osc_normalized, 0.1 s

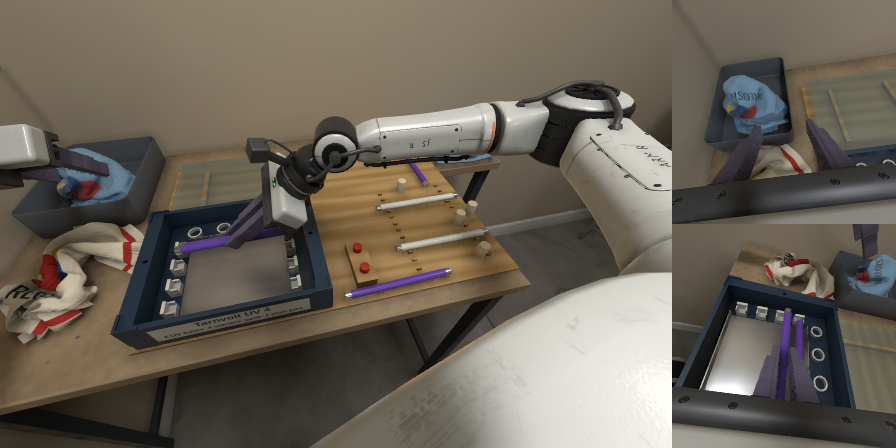R 511 -22 897, 28 66 -69, 95 -28 12, 14. L 712 190 984, 68 -18 -71, -25 -97 0, 70. Base. Head -28 47. Camera 141 -37 1273, 60 -32 -73, -47 -88 0

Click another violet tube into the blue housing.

[0.000, 0.010, -0.011, -0.003, 0.003, 0.020, 1.00, 0.000, 0.000, 0.000, 0.000, 0.000, 0.000, -0.09, 0.000, 0.000, 0.000, 0.000, 0.000]
